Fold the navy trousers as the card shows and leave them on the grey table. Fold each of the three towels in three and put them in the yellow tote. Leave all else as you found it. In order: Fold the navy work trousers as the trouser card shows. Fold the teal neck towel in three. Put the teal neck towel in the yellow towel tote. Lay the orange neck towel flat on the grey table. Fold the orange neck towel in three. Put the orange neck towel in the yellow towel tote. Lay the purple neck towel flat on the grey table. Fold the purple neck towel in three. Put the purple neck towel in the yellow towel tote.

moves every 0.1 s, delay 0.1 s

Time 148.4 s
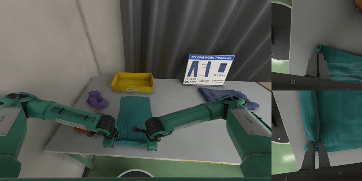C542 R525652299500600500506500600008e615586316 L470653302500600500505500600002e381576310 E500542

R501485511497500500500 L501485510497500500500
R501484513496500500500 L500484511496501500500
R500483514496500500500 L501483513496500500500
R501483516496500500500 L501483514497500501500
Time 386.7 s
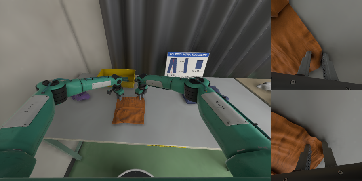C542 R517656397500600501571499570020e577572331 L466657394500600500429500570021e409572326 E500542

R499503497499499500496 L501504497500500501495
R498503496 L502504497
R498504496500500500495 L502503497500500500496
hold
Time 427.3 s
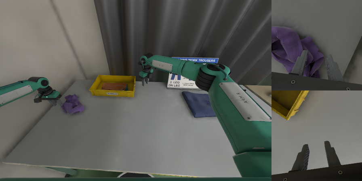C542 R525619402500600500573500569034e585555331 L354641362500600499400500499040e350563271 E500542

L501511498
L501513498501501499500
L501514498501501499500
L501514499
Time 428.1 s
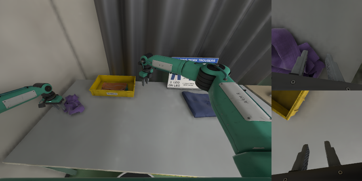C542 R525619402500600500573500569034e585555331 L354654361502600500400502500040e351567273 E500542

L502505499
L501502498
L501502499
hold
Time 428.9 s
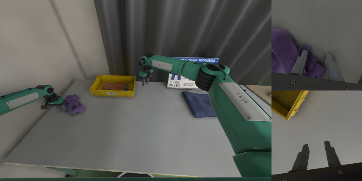C542 R525619402500600500573500569034e585555331 L355656361502600500400502500040e352568274 E500542

L500498498
hold
hold
hold
L501500499
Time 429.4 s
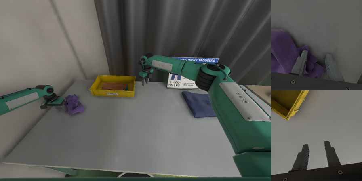C542 R525619402500600500573500569034e585555331 L354656361502600500400502500040e351568273 E500542

L501501499
L501502499
L501502499
L501502499
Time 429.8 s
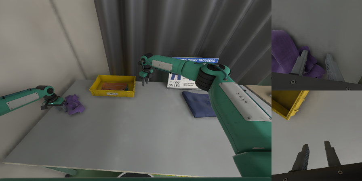C542 R525619402500600500573500569034e585555331 L354657361502600500400502500040e352568274 E500542

L501503499
L501502499500500500500
hold
hold
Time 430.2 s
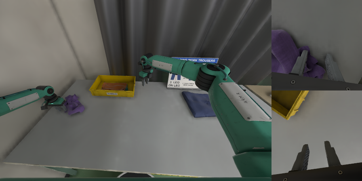C542 R525619402500600500573500569034e585555331 L354657361503600500400503500040e351569274 E500542

hold
L501502499500500500495
hold
L502502499500500501492
hold
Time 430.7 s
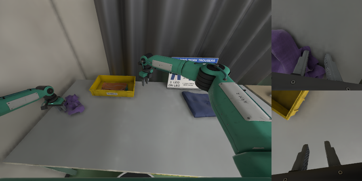C542 R525619402500600500573500569034e585555331 L355657362503600501400503500031e351569274 E500542

L501502499500500501496
L502503499
L502503499499500500496
L502502499
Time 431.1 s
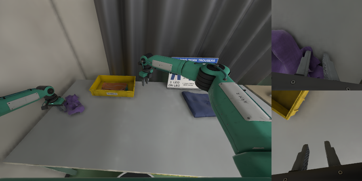C542 R524619402500600500573500569034e585555331 L355657362503600500400503500023e351569274 E500542

L501502499500500501496
L502503499
L502503499500500501496
hold
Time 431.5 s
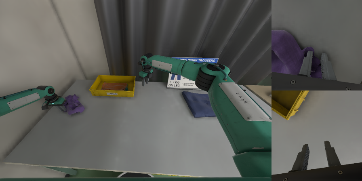C542 R524619402500600500573500569034e585555331 L356657362503600501400503500015e351569274 E500542

L501502499500499500496
hold
L501503500500500501497
hold
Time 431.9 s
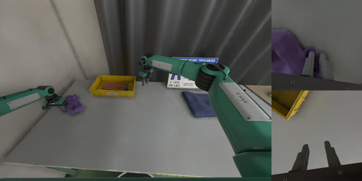C542 R524619402500600500573500569034e585555331 L356657362503600501400503500008e352569274 E500542

L502502499
L502502500500500500497
L502503500
hold
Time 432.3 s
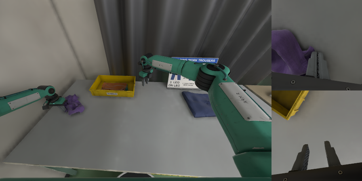C542 R524619402500600500573500569034e585555331 L356657362503600501400503500002e352569274 E500542

L502503499
hold
L502502499
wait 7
L502500499
L502496499
L502492499
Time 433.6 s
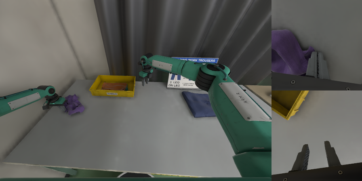C542 R525619402500600500573500569034e585555331 L357657362503600501400503500002e352569274 E500542

L501488499
L502484498499500500500
L502481498
L503477499
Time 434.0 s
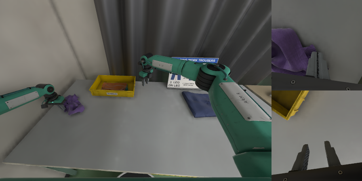C542 R525619402500600500573500569034e585555331 L357652362503600500400503500002e351567273 E500542

L503474499
L504470499500500499500
L505467498500500498500
L508463498501501498500
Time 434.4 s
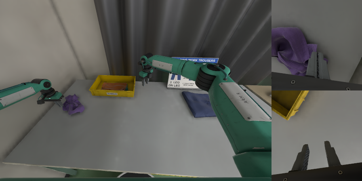C542 R525619402500600500573500569034e585555331 L358641361504600500400504500002e350564270 E500542

L511461497501502498500
L513459498501502497500
L514458497500501497500
L516458497500501497500
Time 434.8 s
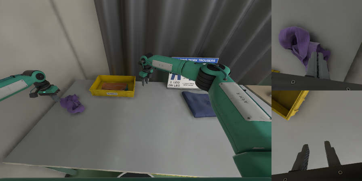C542 R525619402500600500573500569034e585555331 L364622361508600501400508502002e349560267 E500542

Re495502501 L517459497501502497500e501489502
L518461497501502497500
L519460497501501497500
L521461496501501496500
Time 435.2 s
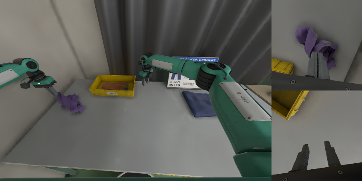C542 R525618402500600500573500569034e585553331 L370606360512599502401512504002e348555267 E500542

L522463496502502495500
L524463495503502494500
L525463495503502494500
L527463494503502494500
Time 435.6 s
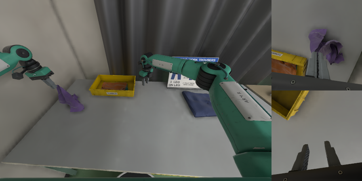C542 R525618402500600500573500569034e585554331 L379590359520598505402519507002e348553266 E500542

L529463493503502494500e501492501
L531464493504502494500e502491504
L532465493503502494500e503492506
L533467493503501494500e503493506
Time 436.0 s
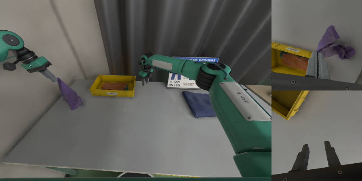C542 R525619402500600500573500569034e585554331 L392575356528595510404527511002e349550267 E500542

L534467493503501494500
L534469492503502494500
L535471492503502494500
L535473493503502494500
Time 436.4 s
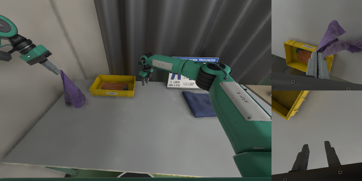C542 R525619402500600500573500569034e585554331 L406562354537592513407535515002e350547269 E500542

L536475493503502494500
L536477493503502494500
L536479494504502494500e505493509
L536480494503501494500e506491510
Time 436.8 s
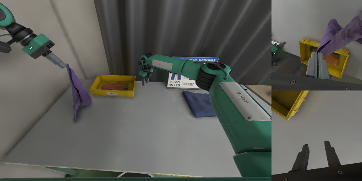C542 R525619402500600500573500569034e585554331 L421551351545588516411542519002e352544273 E500542

L537480493503501495500e507492512
L539480493503501495500e508493514
L539481493503502495500e508492513
L540482493503502494500
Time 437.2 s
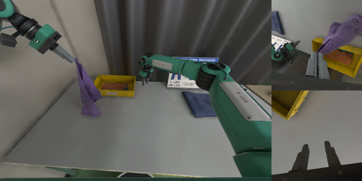C542 R525619402500600500573500569034e585554331 L439543349552583519415548523002e355541278 E500542

L541483493503501494500
L542483494504501495500
L542484494504502495500
L542485494503502495500e513491517
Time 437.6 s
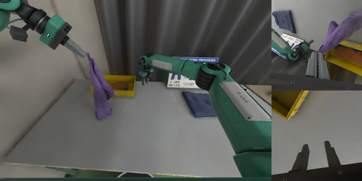C542 R524619402500600500573500569034e585554331 L454536347558578522419552527002e360537284 E500542

L541487494503501495500e514489516
L539489494503501495500
L535491494502501495500
L532492495502501496500
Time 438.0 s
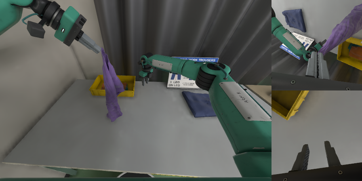C542 R524619402500600500573500569034e585554331 L471532345564573524424557530002e365533291 E500542

L529494495502501497500
L525495495502501497500
L521495496502501497500
L516496497e507495506
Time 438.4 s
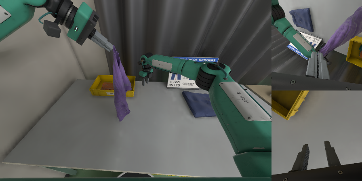C542 R524619401500600500573500569034e585554331 L482529343567569525427559533002e370531296 E500542

L513497497501501498500
L511498497
L509498498
hold
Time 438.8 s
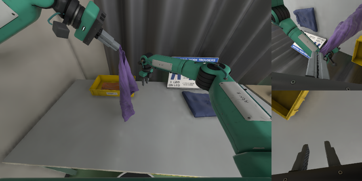C542 R524619402500600500573500569034e585554331 L487529343569568525428561534002e372530297 E500542

L502499499
hold
hold
hold
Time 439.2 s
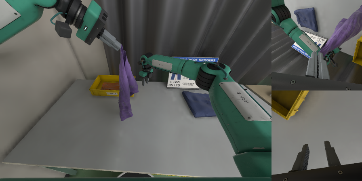C542 R524619401500600500573500569034e585554331 L488528343569568525428561534002e372529297 E500542

hold
L501500498
L501501498
hold
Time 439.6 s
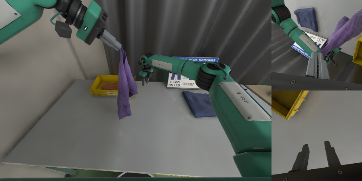C542 R524619401500600500573500569034e585554331 L488529343569568525428561534002e372530297 E500542

L501499499
hold
hold
hold
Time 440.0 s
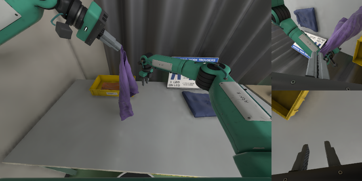C542 R524619401500600500573500569034e585554331 L488529343569568525428561534002e372530297 E500542

hold
hold
hold
hold
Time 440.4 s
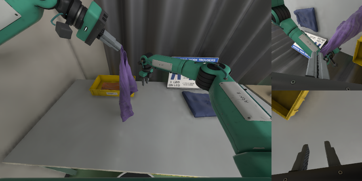C542 R524619402500600500573500569034e585554331 L488529343569568525428561534002e372530297 E500542

hold
hold
hold
hold
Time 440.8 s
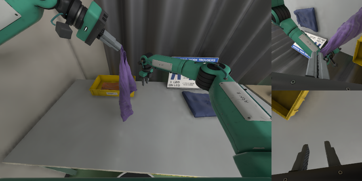C542 R524619402500600500573500569034e585554331 L488529343569568525428561534002e372530297 E500542

hold
hold
hold
hold
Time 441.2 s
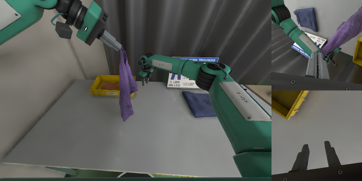C542 R524619402500600500573500569034e585554331 L488529343569568525428561534002e372530297 E500542

hold
hold
hold
hold
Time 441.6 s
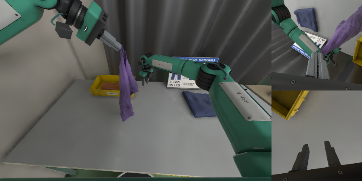C542 R524619402500600500573500569034e585554331 L488529343569568525428561534002e372530297 E500542

hold
hold
hold
hold
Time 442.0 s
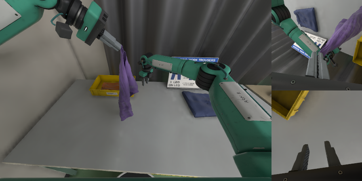C542 R524619402500600500573500569034e585554331 L488529343569568525428561534002e372530297 E500542

hold
hold
hold
hold
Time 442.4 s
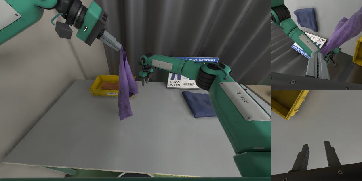C542 R524619401500600500573500569034e585554331 L488529343569568525428561534002e372530297 E500542

hold
R502498498501499500500 L501499499
R504498498501497500500 L501499500
R506497498501495501500
R506497498501494501500 L502499501
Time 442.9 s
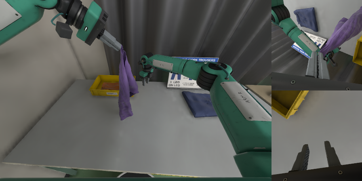C542 R526618401500600501570499572034e587553330 L488529343569568525428561534002e372530298 E500542

R507496498502493500500 L502499501500501500500
R509495498503491500500 L501499502
R512494497503489501500 L500499503501502500500
R513493496504487501500 L501499503
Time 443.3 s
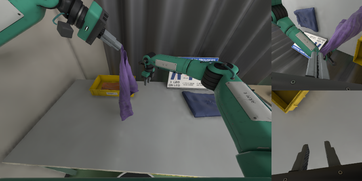C542 R529617401499600505560497580034e592552329 L488529345570568524429561536002e373530298 E500542

R514493495504485501500 L502499504500502500500
R515492494504484502500 L502499504500502500500
R515492495505483502500 L501499505500502499500
R515491494505482501503 L501498505500502499500
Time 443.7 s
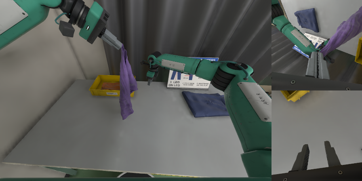C542 R535614399495599511539492592034e602551326 L488529347571567522430561538002e373531300 E500542

R514491493505481501500 L500498505500502500500
R513491493505481501500 L500499505501503500500
R512492492505482501500 L501499505
R510491492505482502500 L501499505500502500500
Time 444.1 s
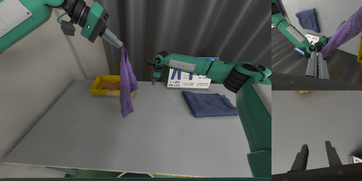C542 R541610396490598517512485598037e612551321 L488529350572567520432561541002e375532301 E500542

R509491492505481502500 L501498505500502500500
R508492491505481501500 L501498506500502500500
R505492491505482501500 L500498506500502500500
R503491490505482501500 L500499505500503500500
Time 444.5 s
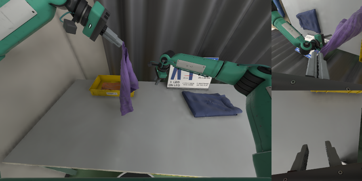C542 R544606393482596521482476595037e620551317 L488528353572567517433561543002e376533303 E500542

R502491490506482501500 L500499505
R501491490507482500500 L501499505500502500500
R500490490508484499500 L501499505501502500500
R499490490510485498500 L500499505501503500500e504499503
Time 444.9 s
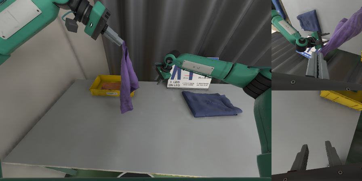C542 R544603389476594526458466584037e626551313 L488528356573567515435561545002e378534305 E500542

R499490488511485498500e512496490 L499498505e505499504
R498490486511484498503 L500498505500502500500e506500505
R499490486511484498500 L501499505500502500500e506503506
R499490486511484498500 L500499506500502500500e506503506
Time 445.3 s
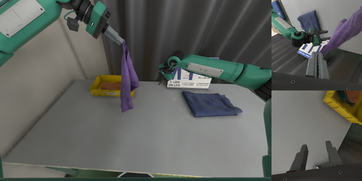C542 R543599383472589536439455565040e632550308 L488528359573567512436561547002e379534307 E500542

R498489485512485499500 L500499505500503500500e506502506
R497490485512485499500 L500498505
R497490484511485498500 L500498505501502500500
R497490484511484498500 L500499505500502500500
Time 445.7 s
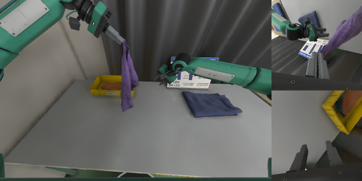C542 R542595378466584543427448544040e638550302 L488528362573567510438561550002e381534308 E500542

R497490484511484498500 L500499505500502500500
R497490484511485498500 L500499506500502500500
R497490485511485498500 L500499506500503499500
R496490485511484498500 L500499505
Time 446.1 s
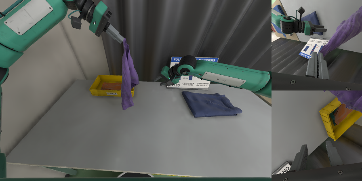C542 R541591372458577548418445516040e643551297 L488528365574567507440561552002e383535310 E500542

R496490486511484498500 L500499505501502500500
R496491486511485498500 L500498505501502500500
R496491487512486498500 L500498505500502500500
R495491489514487497503 L500498505500502500500
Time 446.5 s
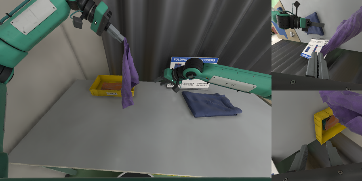C542 R539587366449569551416449484041e647553292 L489527368574567505442561554002e385535312 E500542

R493491491515489497500 L499499505500503500500
R491491491516490497500e502500496 L500499505
R488491491517491496500 L500499506500502500500
R487490491517491496500 L499499505501502500500
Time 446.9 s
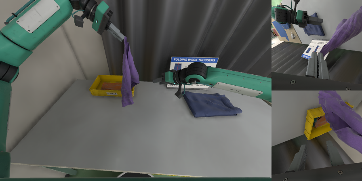C542 R536584363445560558417459463043e649553289 L489527370574567502443561556002e388536314 E500542

R484491491516491496500 L499499505501502500500
R483491491516491497500 L500499505500502500500
R482492491516491497500 L500499505500502500500
R482492492515491497500 L500499505500502500500
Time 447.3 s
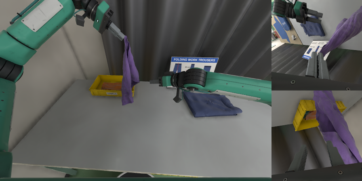C542 R529581359440549563421475444043e648555290 L489527373574567500445561558002e391536315 E500542

R482492493514492497500 L499498504500502500500
R484494494513493497500 L499498503500502500500
R486495495511494498500 L499499503
R488495495508495498500 L500499502501501500500
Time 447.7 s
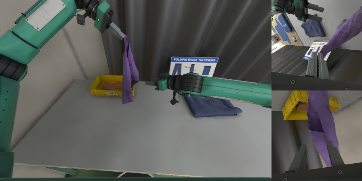C542 R522578357435539565427490432043e646557293 L489527375574567498447561559002e393536317 E500542

R491496496507497498500 L500499501501501499500
R493496497506497499500 L500498500500501499500
R494497497504498500500 L499499500
R496498498503498500500 L500498500
